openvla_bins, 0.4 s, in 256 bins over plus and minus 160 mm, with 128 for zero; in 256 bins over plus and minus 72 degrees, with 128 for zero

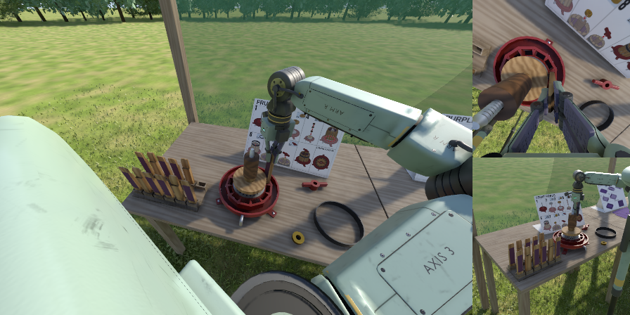R 122 -3 555, 0 72 69, 96 -19 20, 7. Base. Camera 1351, 0 -72 -69

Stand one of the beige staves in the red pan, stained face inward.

128 142 141 128 128 128 0 128 128 128
